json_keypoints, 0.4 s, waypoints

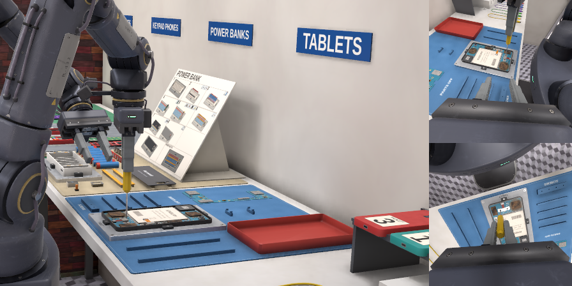R 330 5 990, 0 0 -100, 17 99 0, 15. L 316 186 972, 15 -76 -63, -98 -19 0, 40. Base. Camera -86 -1355 1301, 40 90 -18, 92 -40 4
{"right": {"points": [329.4, 5.1, 1109.5, 326.9, -12.3, 989.5, 332.8, 22.2, 989.5]}, "left": {"points": [298.3, 277.8, 1047.4, 286.9, 180.7, 971.7, 345.4, 192.0, 971.9]}, "base": [0.0, 0.0, 0.000]}

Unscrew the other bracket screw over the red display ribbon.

{"right": {"points": [328.9, 4.9, 1107.7, 325.8, -4.8, 987.7, 332.9, 13.9, 987.7]}, "left": {"points": [298.5, 277.6, 1047.4, 287.1, 180.6, 971.6, 345.6, 191.8, 971.9]}, "base": [-0.1, 0.1, 0.000]}
